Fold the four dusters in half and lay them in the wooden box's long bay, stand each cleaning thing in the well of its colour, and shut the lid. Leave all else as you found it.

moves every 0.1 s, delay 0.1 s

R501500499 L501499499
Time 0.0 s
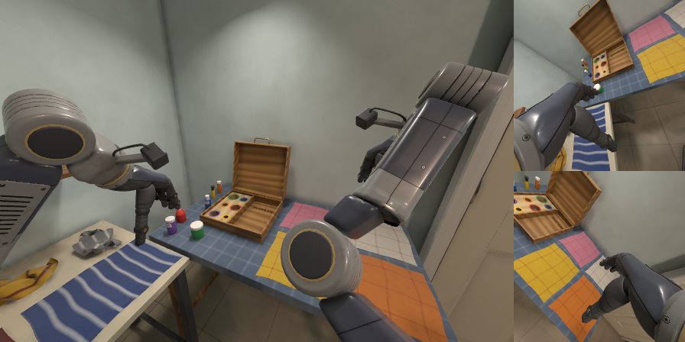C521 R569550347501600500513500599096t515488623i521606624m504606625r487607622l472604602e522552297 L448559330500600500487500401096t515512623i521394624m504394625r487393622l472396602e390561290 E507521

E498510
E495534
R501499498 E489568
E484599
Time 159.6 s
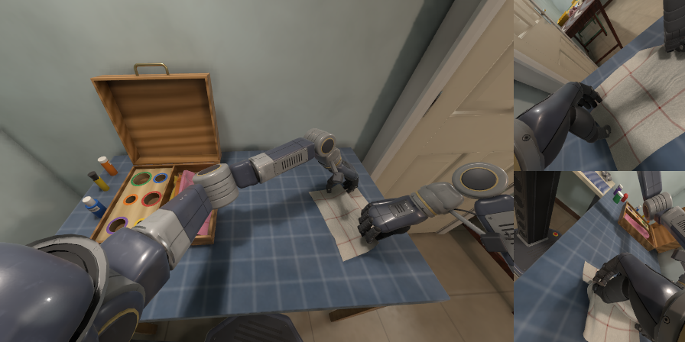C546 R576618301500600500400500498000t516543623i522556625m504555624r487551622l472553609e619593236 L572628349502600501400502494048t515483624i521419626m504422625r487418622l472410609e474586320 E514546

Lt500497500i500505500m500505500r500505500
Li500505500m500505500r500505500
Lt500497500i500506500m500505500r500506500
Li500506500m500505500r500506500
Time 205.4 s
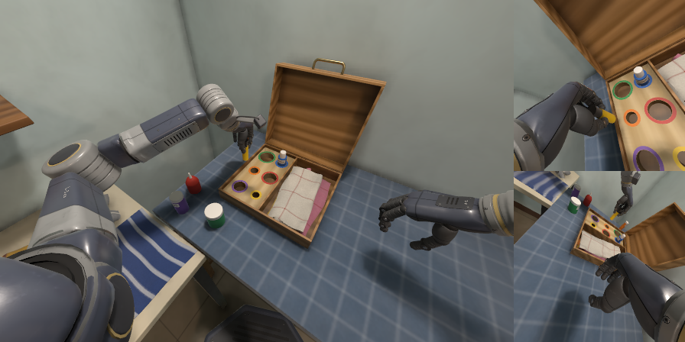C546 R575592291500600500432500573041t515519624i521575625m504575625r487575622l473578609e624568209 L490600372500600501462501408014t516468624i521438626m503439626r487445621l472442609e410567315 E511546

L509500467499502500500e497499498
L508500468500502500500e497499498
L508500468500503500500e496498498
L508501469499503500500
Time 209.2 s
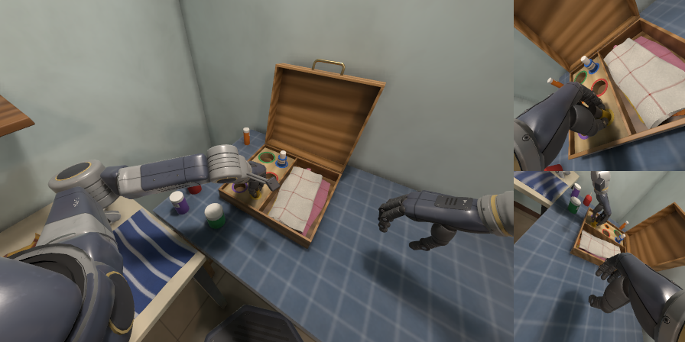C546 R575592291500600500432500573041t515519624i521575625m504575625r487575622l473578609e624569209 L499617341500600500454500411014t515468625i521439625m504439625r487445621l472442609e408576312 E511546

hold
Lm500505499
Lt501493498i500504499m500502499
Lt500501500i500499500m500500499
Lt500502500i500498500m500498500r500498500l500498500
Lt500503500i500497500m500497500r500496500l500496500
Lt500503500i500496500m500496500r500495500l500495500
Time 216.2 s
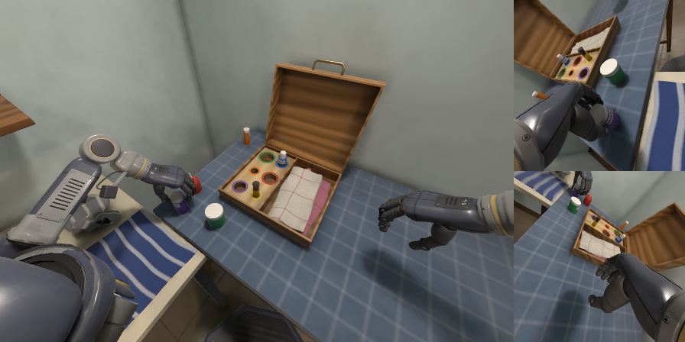C546 R575592291500600500432500573041t515519624i521575625m504575625r487575622l473578609e624569209 L438617333500600500402500478041t515482625i521427626m504426625r487426621l472421610e383592265 E511546

Lt500495500i500506500m500505500r500504500l500503500
Lt500500499i500501500m500505500r500504500l500503500
Lm500505500r500504500l500503500
Lt500495499i500504499m500500499r500507500l500507500
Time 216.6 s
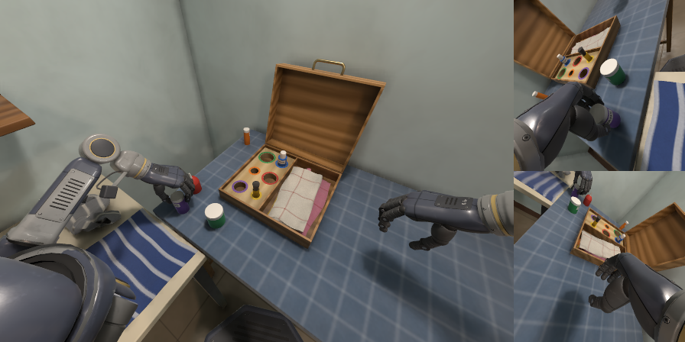C546 R575592291500600500432500573041t515519624i521575625m504575625r487575622l473578609e624569209 L438617333500600500402500478036t515482624i521430626m504432626r487432621l472425610e383592265 E511546

Lt501488498i499507498m500500499l500510500
Lt501485498i499507498m500501499
Lt501487498
Li500508498m500503499
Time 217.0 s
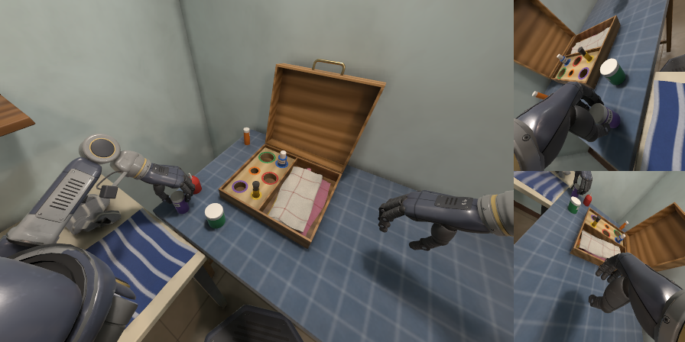C546 R575592291500600500432500573041t515519624i521575625m504575625r487575622l473578609e624569209 L438618333500600500402500478034t515479624i521430625m504431625r487437621l472435610e383592265 E511546

hold
Lm500504499
Lt501488498
Li499509498
Lt501487498
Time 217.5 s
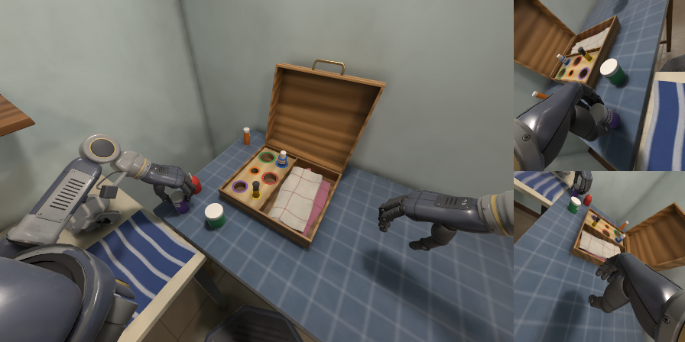C546 R575592291500600500432500573041t515519624i521575625m504575625r487575622l473578609e624569209 L438618333500600500402500478034t515480624i521431625m504431625r487437621l472435610e383592265 E511546

hold
hold
L500492499t501486497
L500484499500499500500i500510498
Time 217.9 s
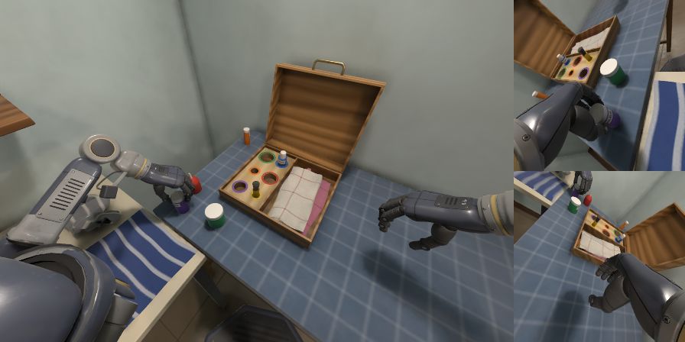C546 R575592291500600500432500573041t515519624i521575625m504575625r487575622l473578609e624569209 L438617333500600500402500478033t515480624i521431625m504431625r487437621l472435610e383592265 E511546

L501478499
L503475499500498500500
L507475499500496500500
L511477500500493500500t501485497m500504499e496485507
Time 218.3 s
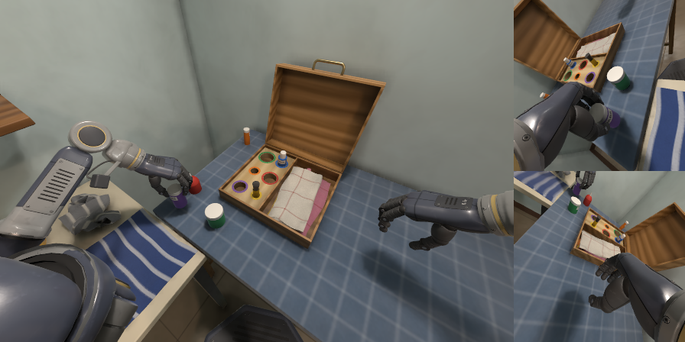C546 R575592291500600500432500573041t515519624i521575625m504575625r487575622l473578609e624569209 L439607333500600500403500476033t515479624i521431626m504431625r487437621l472435610e382588268 E511546

L519479502500490500500
L527481504500488500500
L530488506500487500500
L530494507500486500500
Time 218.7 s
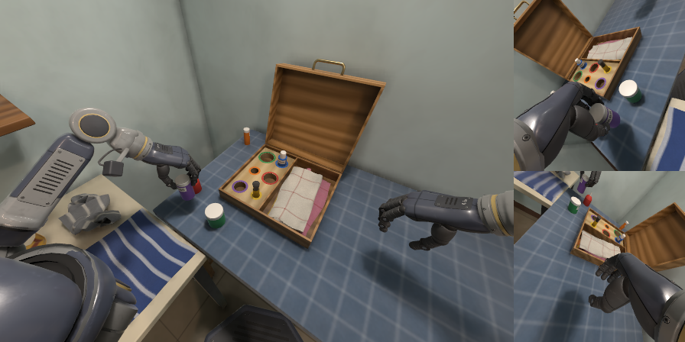C546 R575592291500600500432500573041t515519624i521575625m504575625r487575622l473578609e624569209 L450599335499600500409499458033t515479624i521431626m504431625r487437621l472435610e381581275 E511546

L530498508501486500500e504489518
L530499510501486500500e505487521
L530500512500486499500e507487524
L530501513500485499500e511490527
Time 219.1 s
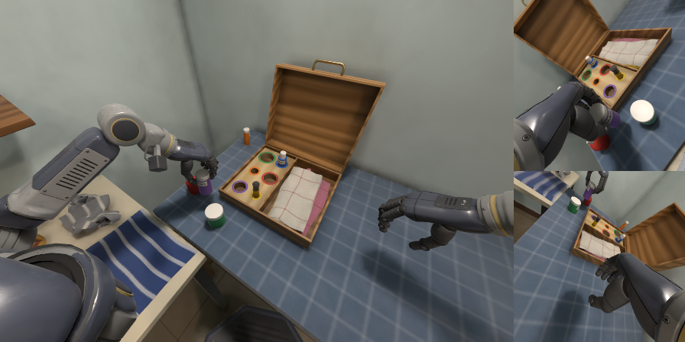C546 R575592291500600500432500573041t515519624i521575625m504575625r487575622l473578609e624569209 L463598340500600500420499440033t515479624i521430626m504431625r487437621l472435610e383576284 E511546

L529501513500485500500e514489529
L528500513501486500500e514487528
L527500513501486500500
L525502512500486499500
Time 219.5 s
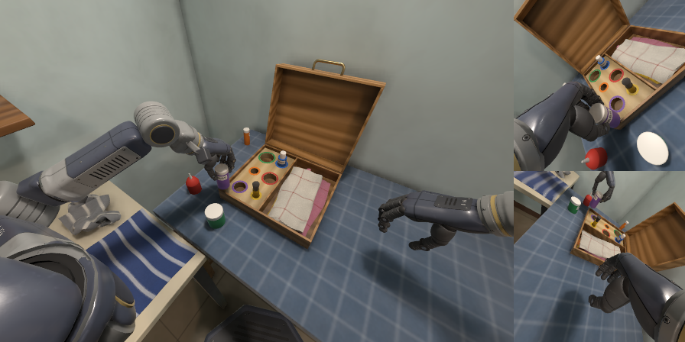C546 R575592291500600500432500573041t515519624i521575625m504575625r487575622l473578609e624569209 L474599345499600500433500426033t515479624i521431626m504431625r487437621l472435610e388572293 E511546

L521508510500489499500
L516513509500492500500
L512514506500495500500
L508512504501497500500
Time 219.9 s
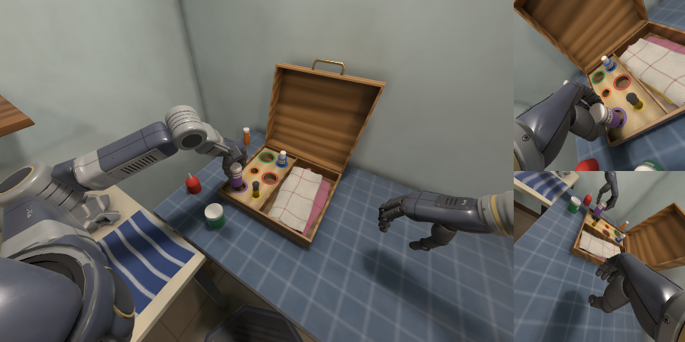C546 R575592291500600500432500573041t515519624i521575625m504575625r487575622l473578609e624569209 L484604350500600499445499416033t515479624i521431626m504431625r487437621l472435610e397570304 E511546

L504507502
hold
hold
hold
hold
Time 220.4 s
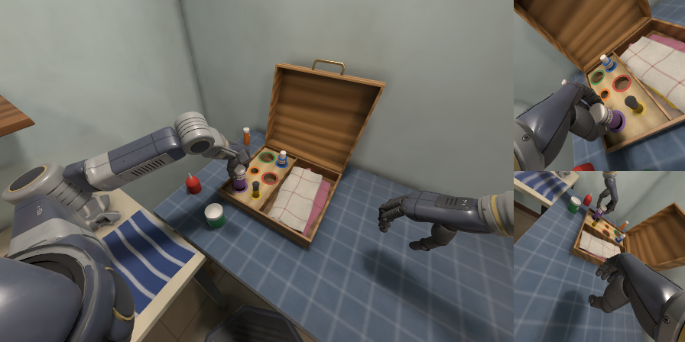C546 R575592291500600500432500573041t515519624i521575625m504575625r487575622l473578609e624569209 L485606351500600500446500416033t515479624i521431626m504431625r487437621l472435610e398572305 E511546

hold
L499500499
L498501498
L499503498
L499504499
L500505499
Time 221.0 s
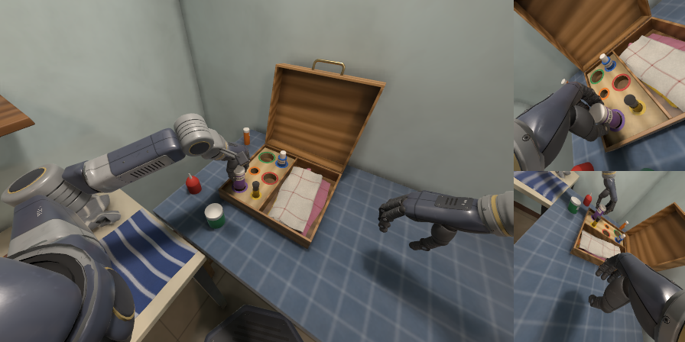C546 R575592291500600500432500573041t515519624i521575625m504575625r487575622l473578609e624569209 L485607351500600500446500416033t515479624i521431626m504431625r487437621l472435610e397572304 E511546

L500505499
L500505499e500499500
L499505499t500486497m500505498
L499504499
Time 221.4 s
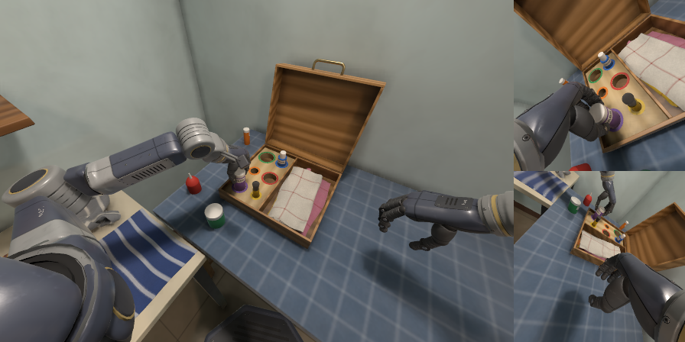C546 R575592291500600500432500573041t515519624i521575625m504575625r487575622l473578609e624569209 L485610351500600500446500416033t515479624i521431626m504431625r487437621l472435610e397573304 E511546

L499504499
L499505500
L500505500
L500504499
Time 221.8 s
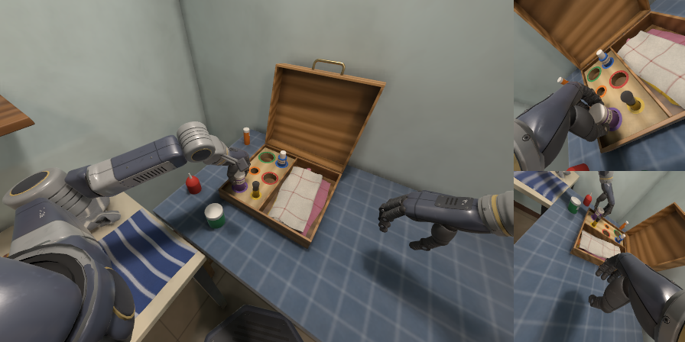C546 R575592291500600500432500573041t515519624i521575625m504575625r487575622l473578609e624568209 L485612351500600500446500416033t514479624i521431626m504431625r487437621l472435610e397574304 E511546

L500504499
L499505499
L499505499
L499505499
